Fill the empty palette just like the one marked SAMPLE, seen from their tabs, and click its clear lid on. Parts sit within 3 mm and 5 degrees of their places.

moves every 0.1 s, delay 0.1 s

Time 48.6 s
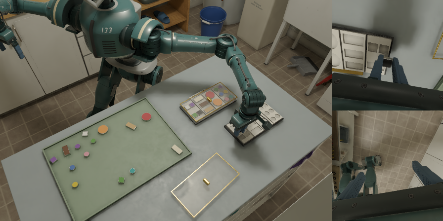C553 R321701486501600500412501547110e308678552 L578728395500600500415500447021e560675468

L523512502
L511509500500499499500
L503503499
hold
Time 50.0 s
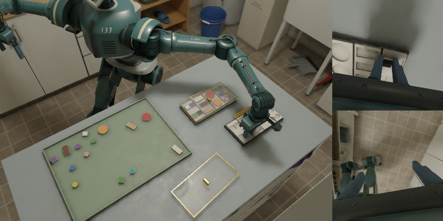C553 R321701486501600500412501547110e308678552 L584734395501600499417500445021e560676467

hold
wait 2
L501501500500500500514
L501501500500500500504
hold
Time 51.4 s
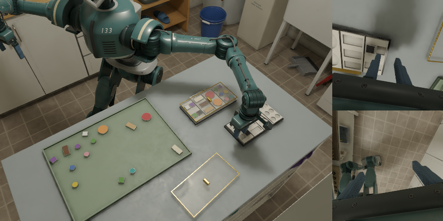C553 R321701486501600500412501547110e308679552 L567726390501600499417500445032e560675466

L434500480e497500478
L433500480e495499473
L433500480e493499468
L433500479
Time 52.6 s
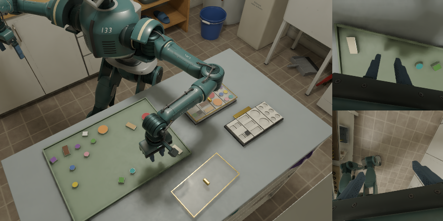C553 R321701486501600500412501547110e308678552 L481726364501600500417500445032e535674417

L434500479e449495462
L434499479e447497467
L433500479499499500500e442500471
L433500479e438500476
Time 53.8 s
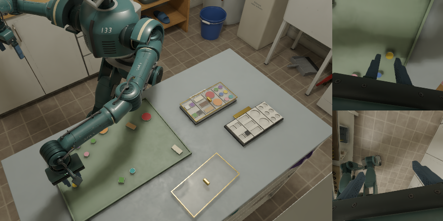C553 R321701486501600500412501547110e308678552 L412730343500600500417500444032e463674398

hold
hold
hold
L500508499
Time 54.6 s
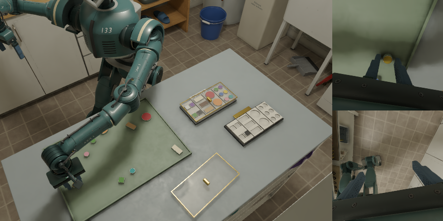C553 R321701486501600500412501547110e308678552 L412735342500600499417499444032e463677398

L500502500
hold
L500500500500500500480
hold
hold
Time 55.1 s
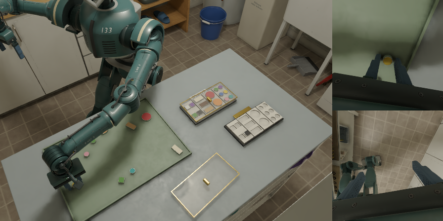C553 R321701486501600500412501547110e308678552 L412736342500600499417499444030e463677398

hold
hold
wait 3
L500494500
L502486500
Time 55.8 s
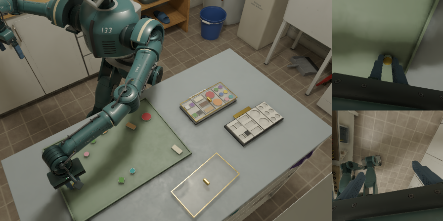C553 R321701486501600500412501547110e308678552 L412736342500600499417499444021e463677398

L508480503
L517480507
L531487513e549491494
L543495518e560495495
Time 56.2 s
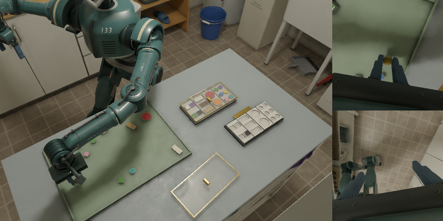C553 R321701486501600500412501547110e308678552 L419728345500600498417499444021e476673396

L554500523e570498502
L560500526e572498509
L564500527
L565501528
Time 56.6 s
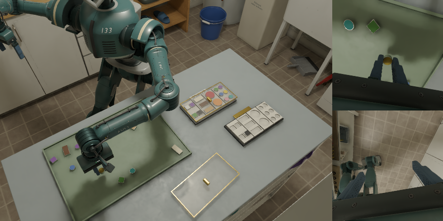C553 R321701486501600500412501547110e308678552 L444728355499600498417498444021e506672400

L565501528
L565501528
L564501527
L564501527
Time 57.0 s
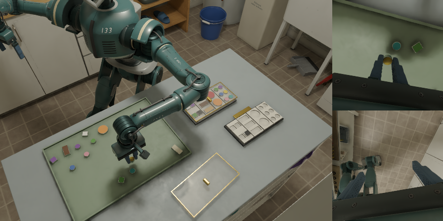C553 R321701486501600500412501547110e308678552 L471728367499600498417499444021e532673413

L564501527501500499500
L564501527
L564500527
L564500527501500500500
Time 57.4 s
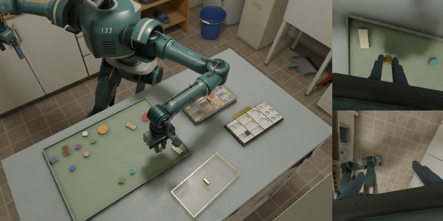C553 R321701486501600500412501547110e308678552 L498728378500600499417499444021e549674434

L564500527e526502555
Re500499501 L564500527e519504554
L563500527e514505553
L563500526e510502550
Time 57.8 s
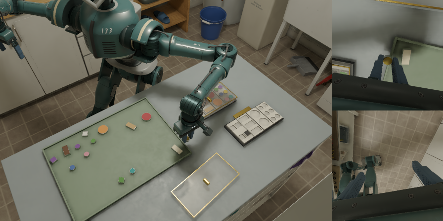C553 R321701486501600500412501547110e308678552 L526728389500600499417500444021e558675458

L564501526e506501547
L564500526e503500543
L563500526e500502536
Re500502499 L563500527e499501531
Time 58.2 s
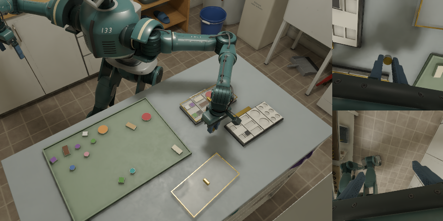C553 R321701486501600500412501547110e308677553 L553728401500600499417500444021e560676476

L563501526500501500500e498500526
L564500526e498500519
L564500526e499499511
L564500526e499500506
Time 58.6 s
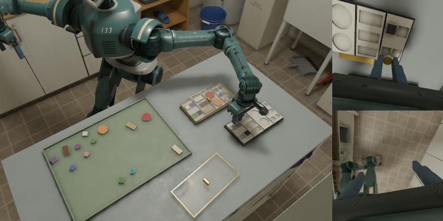C553 R321701486501600500412501547110e308678552 L577728411500600499417499445021e559676484

L563500526
L562500525
L557500523
L548500518
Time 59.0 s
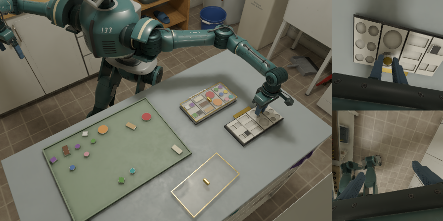C553 R321701486501600500412501547110e308678552 L604728422500600499417500444021e559676485

L535503513
L523506508
L512505503
hold
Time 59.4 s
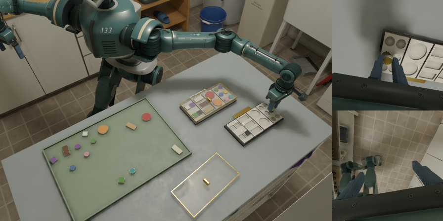C553 R321701486501600500412501547110e308678552 L617730428501600500417500445021e560675478

hold
hold
hold
L500504500
L500508500
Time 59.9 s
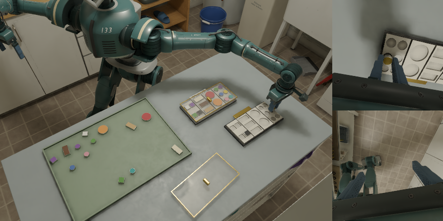C553 R321701486501600500412501547110e308678552 L617730428501600500417501445021e560675478

L500508500
L500507499
L500506500
L500505500
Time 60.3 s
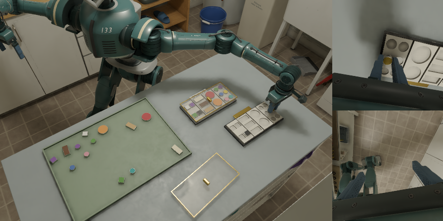C553 R321701486501600500412501547110e308678552 L617733428501600500417501445021e560677477

hold
hold
L500502500500500500514
L500502500500500500504
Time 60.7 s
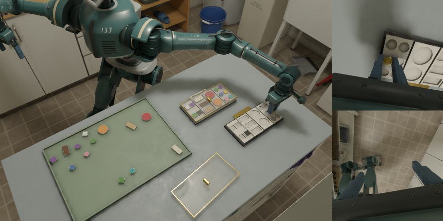C553 R321701486501600500412501547110e308678552 L617734428501600500417501445021e560677478

hold
L500501499
L500497499
L500490499
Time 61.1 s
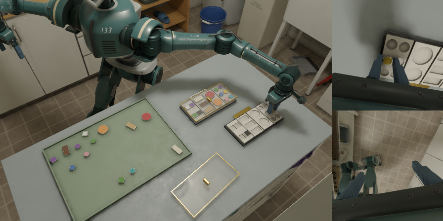C553 R321701486501600500412501547110e308678552 L617734428501600500417501445025e560677478

L496482499
L488477498
L476481496500500500507
L463491493
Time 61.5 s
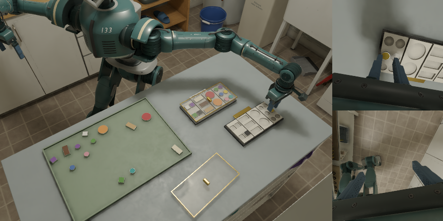C553 R321701486501600500412501547110e308678552 L615727427501600499417501445025e560675479

L451498490
L441501488
L435501487
L433500486
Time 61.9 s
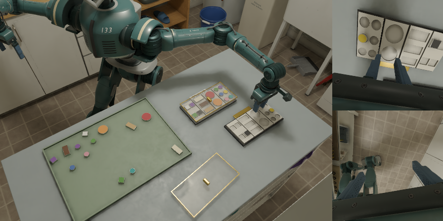C553 R321701486501600500412501547110e308678552 L596725423502600499417501445032e558674490

L433500486e499503504
L433500486e500504499
L433500486e502502491
L433500486e503501485
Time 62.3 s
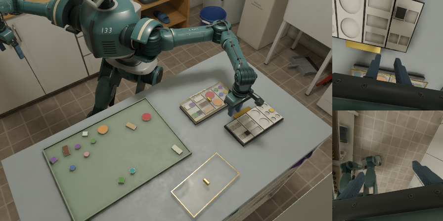C553 R321701486501600500412501547110e308678552 L564725416502600499417501445032e558675492

L434501486501500501500e505500478
Re500498501 L434500485e505500471
L433500485e505501465
L433500485e503500457
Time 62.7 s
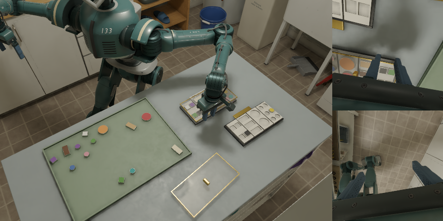C553 R321701486501600500412501547110e308678552 L536725411501600500417501445032e560675480

L434500485e500499449
L434500485e496498443
L434500486e490498439
L434500486e484498435
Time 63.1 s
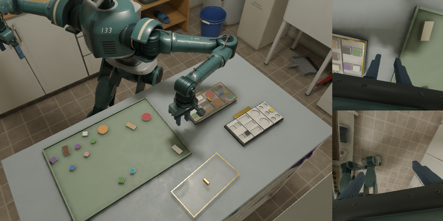C553 R321701486501600500412501547110e308678552 L508725405501600500417501445032e558674456

L434500486499499500500e476498433
L435501485
L435500485
L435500485
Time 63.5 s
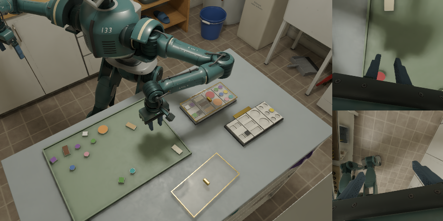C553 R321701486501600500412501547110e308677552 L479725399501600500417500444032e545673428

L435500486
L434500485
L434500485e441497460
L434500485e440496466
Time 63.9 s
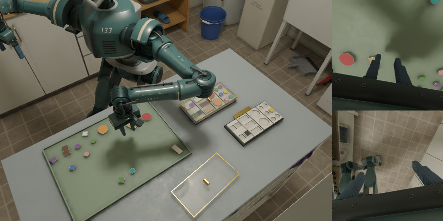C553 R321701486501600500412501547110e308677552 L451725393501600500417501444032e522673407

L434499485499500501500e440496473
L434500485
L439501485
L446505487
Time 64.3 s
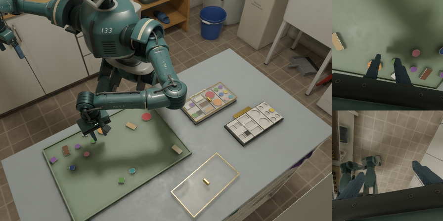C553 R321701486501600500412501547110e308678552 L423725387500600500417500444032e495673397

L457509489
L470513492
L483513494
hold
